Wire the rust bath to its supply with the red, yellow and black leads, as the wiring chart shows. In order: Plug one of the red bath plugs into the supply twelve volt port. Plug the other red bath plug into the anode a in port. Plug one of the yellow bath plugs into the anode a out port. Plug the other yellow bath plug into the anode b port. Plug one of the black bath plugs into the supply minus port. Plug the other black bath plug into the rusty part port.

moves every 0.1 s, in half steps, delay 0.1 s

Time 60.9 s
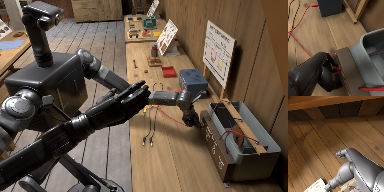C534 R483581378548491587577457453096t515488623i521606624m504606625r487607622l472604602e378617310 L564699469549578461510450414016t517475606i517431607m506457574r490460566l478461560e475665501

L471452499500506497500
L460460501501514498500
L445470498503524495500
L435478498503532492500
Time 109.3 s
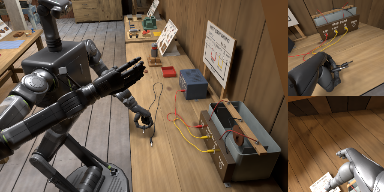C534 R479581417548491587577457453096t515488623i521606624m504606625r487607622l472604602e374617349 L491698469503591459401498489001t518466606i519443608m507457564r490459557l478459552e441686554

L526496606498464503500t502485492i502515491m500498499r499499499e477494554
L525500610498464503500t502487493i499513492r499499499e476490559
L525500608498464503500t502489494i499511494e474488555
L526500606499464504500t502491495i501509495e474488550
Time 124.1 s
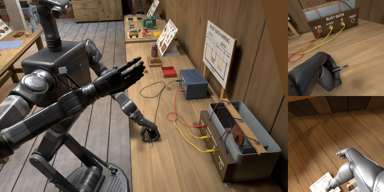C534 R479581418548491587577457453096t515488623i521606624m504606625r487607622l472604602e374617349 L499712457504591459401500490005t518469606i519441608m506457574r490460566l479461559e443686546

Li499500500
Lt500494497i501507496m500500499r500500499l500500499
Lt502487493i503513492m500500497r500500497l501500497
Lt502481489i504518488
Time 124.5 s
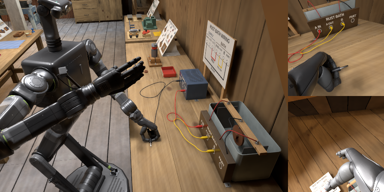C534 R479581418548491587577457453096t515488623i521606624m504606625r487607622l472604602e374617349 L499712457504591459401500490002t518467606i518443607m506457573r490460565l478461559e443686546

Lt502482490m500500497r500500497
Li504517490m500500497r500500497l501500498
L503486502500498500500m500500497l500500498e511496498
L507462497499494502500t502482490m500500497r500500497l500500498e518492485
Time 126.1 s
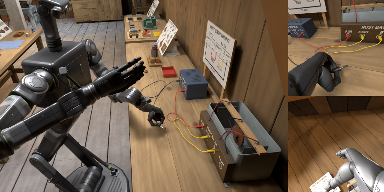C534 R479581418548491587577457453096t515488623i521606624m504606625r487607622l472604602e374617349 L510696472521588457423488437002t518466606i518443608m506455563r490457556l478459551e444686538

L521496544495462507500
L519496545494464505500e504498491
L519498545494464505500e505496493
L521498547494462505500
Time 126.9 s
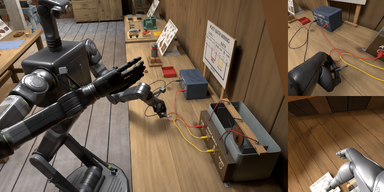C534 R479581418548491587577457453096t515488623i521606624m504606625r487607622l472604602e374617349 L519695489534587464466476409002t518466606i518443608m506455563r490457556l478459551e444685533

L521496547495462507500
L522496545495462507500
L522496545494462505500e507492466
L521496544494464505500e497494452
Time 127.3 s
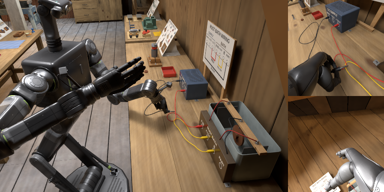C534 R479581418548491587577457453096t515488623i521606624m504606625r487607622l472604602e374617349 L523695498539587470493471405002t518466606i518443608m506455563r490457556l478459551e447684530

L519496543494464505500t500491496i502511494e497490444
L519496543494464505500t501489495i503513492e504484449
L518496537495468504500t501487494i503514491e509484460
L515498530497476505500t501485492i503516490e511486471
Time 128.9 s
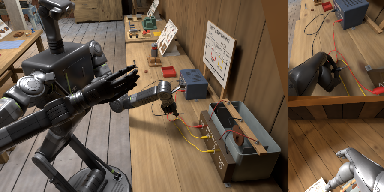C534 R475581399559491581571457444096t515488623i521606624m504606625r487607622l472604602e364617345 L536694484540588474515465407002t517466606i518443608m506455562r490457555l478458550e455680503

B528471425
B528471424
B527472427
B525474433
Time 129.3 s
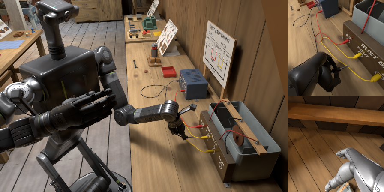C534 R462581368574491566557457430096t515488623i521606624m504606625r487607622l472604602e343617340 L541694438533588466495466406002t517466606i518443608m506455562r490457555l478458550e465679475

B522478443
B517483455
B512488469
B506494484
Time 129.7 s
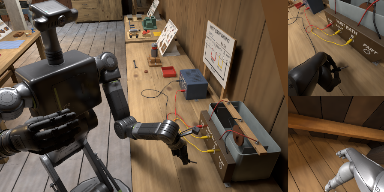C534 R449581347584491554546457422096t515488623i521606624m504606625r487607622l472604602e325617339 L537694405528588462480466408002t517466606i518443608m506455562r490457555l478458550e469680451

hold
hold
hold
hold
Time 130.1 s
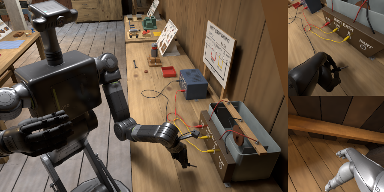C534 R447581347585491553544457421096t515488623i521606624m504606625r487607622l472604602e322617339 L537694403527588461479466409002t517466606i518443608m506455562r490457555l478458550e469680447

Lt502492496m500500501l501500501
hold
hold
hold
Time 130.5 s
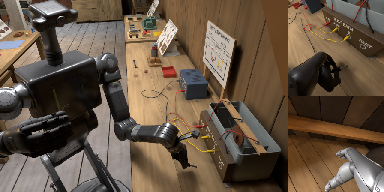C534 R447581346585491553544457421096t515488623i521606624m504606625r487607622l472604602e322617339 L536694402527588461479466408002t518466606i518443608m506455563r490457556l478458551e469680447

L515502503500492500500e514496500
L530506502500484500500e530490502
L542510503500478497500e540484502
L547512503500476497500e543482501
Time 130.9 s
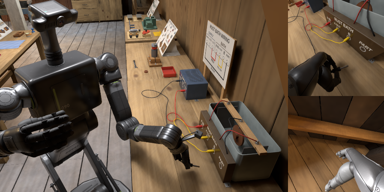C534 R447581346585491553544457421096t515488623i521606624m504606625r487607622l472604602e322617339 L540695402530588463485466407002t518466606i518443608m506455563r490457556l478458551e472679447

L548512504500474497500e546478501
L548510504500474497500e546474498
L548510504500474497500e544472497
L547510503498476499500t501491496i502510494e537470489
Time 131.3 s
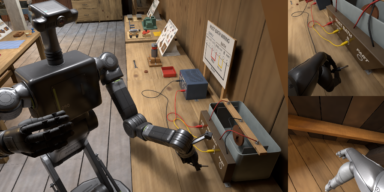C534 R447581346585491552544457421096t515488623i521606624m504606625r487607622l472604602e322617339 L550698403538587469501466406002t518466606i518443608m506455563r490457556l478458551e481674447

L541508504498478499500e529472486
L532506503498482499500
L518502503
hold
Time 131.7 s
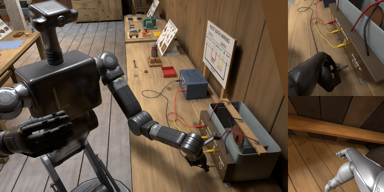C534 R447581346585491552544457421096t515488623i521606624m504606625r487607622l472604602e322617339 L558700403543587475515466407002t518466606i518443608m506455563r490457556l478458551e487668445

hold
hold
hold
L500500503
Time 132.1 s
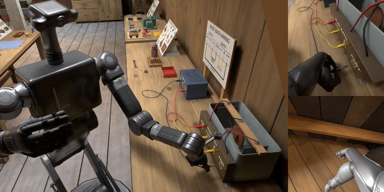C534 R447581346585491552544457421096t515488623i521606624m504606625r487607622l472604602e322617339 L558700403543587475515465407002t518466606i518443608m506455563r490457556l478458551e487668444

hold
hold
hold
hold
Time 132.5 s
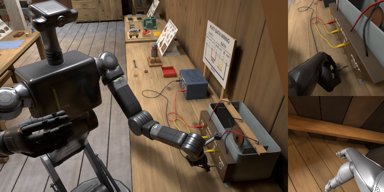C534 R447581346585491553544457421096t515488623i521606624m504606625r487607622l472604602e322617339 L559700403543587475515465407002t518466606i518443608m506455563r490457556l478458551e487668444

hold
L510500502
L521500505502500501500
L525500506
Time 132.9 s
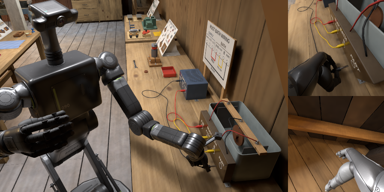C534 R447581346585491553544457421096t515488623i521606624m504606625r487607622l472604602e322617339 L560700403543587475515466407002t518466606i518443608m506455563r490457556l478458551e488668444

L523498506
L518498505
L517498504
L510498502
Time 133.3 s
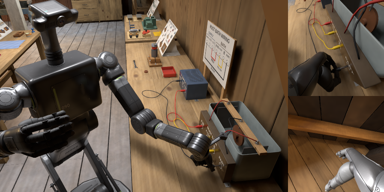C534 R447581346585491553544457421096t515488623i521606624m504606625r487607622l472604602e322617339 L564700404543587475515466407002t518466606i518443608m506455563r490457556l478458551e491665444

hold
hold
hold
hold
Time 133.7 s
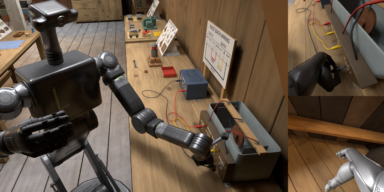C534 R447581346585491552544457421096t515488623i521606624m504606625r487607622l472604602e322617339 L565700404543587475515466407002t518466606i518443608m506455563r490457556l478458551e492664443

L499498504
hold
hold
hold
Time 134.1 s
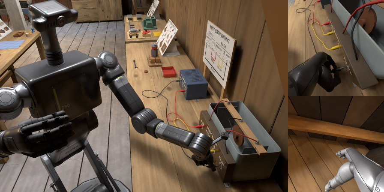C534 R447581346585491552544457421096t515488623i521606624m504606625r487607622l472604602e322617339 L565700404543587475515466407002t518466606i518443608m506455563r490457556l478458551e492664444

L503498502500498500500
L509498501
L512496501500496500500
L512496501
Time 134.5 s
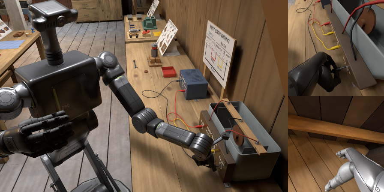C534 R447581346585491552544457421096t515488623i521606624m504606625r487607622l472604602e322617339 L566700404543587476516467407002t518466606i518443608m506455563r490457556l478458551e492663443

L513496502498498499500
L515498503t502489495i503512493
L518498503t502487493i503514491
L518498503t502485492i503515490
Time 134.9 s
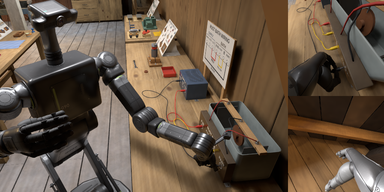C534 R447581346585491552544457421096t515488623i521606624m504606625r487607622l472604602e322617339 L567700404544587476517466407002t517466606i518443608m506455563r490457556l478458551e493662443

L517498504t503483491i504517489
L519496504t503482490i504518488
L521496505
L524496504t504482490
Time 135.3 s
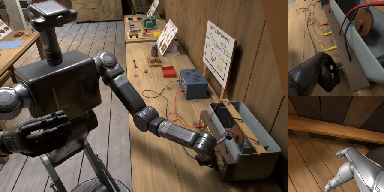C534 R447581346585491552544457421096t515488623i521606624m504606625r487607622l472604602e322617339 L569700404543587476517466407001t516465606i518443608m506455563r490457556l478458551e495660442

L527498504
L524498504
hold
hold
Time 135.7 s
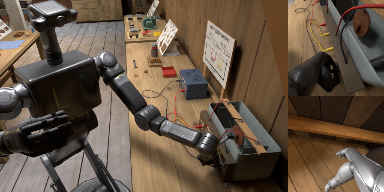C534 R447581346585491553544457421096t515488623i521606624m504606625r487607622l472604602e322617339 L571700405543587476517466407001t516465606i519443608m506455563r490457556l478458551e496658442

L510496502
hold
hold
L505498503500502497500
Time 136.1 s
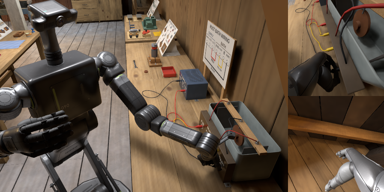C534 R447581346585491553544457421096t515488623i521606624m504606625r487607622l472604602e322617339 L571700405543587476517466407001t516465606i519443608m506455563r490457556l478458551e496658442

L498498503
L495498504501504496500
L492498504t503481488
Lt502483490i503517490
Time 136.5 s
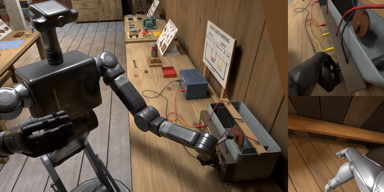C534 R448581346585491553544457421096t515488623i521606624m504606625r487607622l472604602e322617339 L571700405545586476514466407002t517466606i519444608m506455563r490457556l478458551e495660443

Lt502485492i503515492m500500499
Lt502483491i503516490
Lt502481489i503518488
Lt502480488i504518487
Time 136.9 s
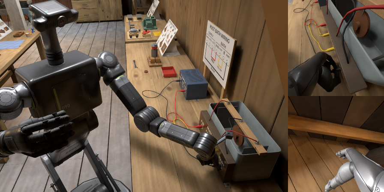C534 R448581346585491553544457421096t515488623i521606624m504606625r487607622l472604602e322617339 L571700405545586476514466407002t518466607i519444608m506455562r490457556l478458551e494661443

Lt501489494i502510494
L498498503t500501500i500501500
Li499499500
L500498503t500502500i499499500
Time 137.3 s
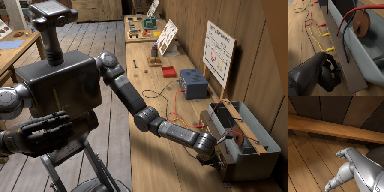C534 R447581346585491552544457421096t515488623i521606624m504606625r487607622l472604602e322617339 L570700405545586476514466407003t518467607i520443609m506455562r490457556l478458551e494661443

Lt500502499i500498499
Lt500503499i500498499
Lt499508499i499489499m500501505r500502504l500502502
Lt499508501i498490499m500502507l500501503
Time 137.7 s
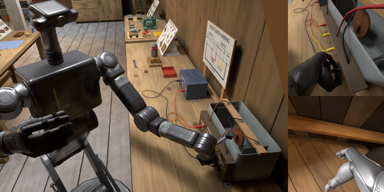C534 R447581346585491553544457421096t515488623i521606624m504606625r487607622l472604602e322617339 L571700405545586476514466407008t518470606i519440608m506455562r490457556l478458551e494661443

Lt499503500m500501508r500502507l501502505
Li499498500m500500506l500501503
Lm500500505r500501504e512500514
Lr500500502l500500502e523498526
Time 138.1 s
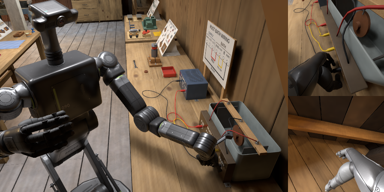C534 R447581346585491553544457421096t515488623i521606624m504606625r487607622l472604602e322617339 L570700405545586476514466407016t517475606i517431608m506457571r490460563l478460556e494661443

Lm500500502r500500502e530496531
Lr500500502e528492530
Ll500500502e528488527
Le528486527
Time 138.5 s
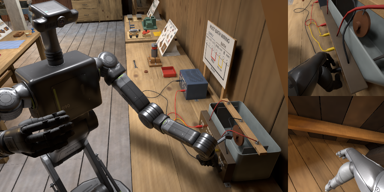C534 R447581346585491553544457421096t515488623i521606624m504606625r487607622l472604602e322617339 L571700405545586476514466407016t517475606i517431608m506457574r490460565l478460558e500660448

L499496502t500503500i500497500e526484526
L493480503t499508501i499492500l501501501e518490520
L486460502500502500500
L477454501500504500500t499505500
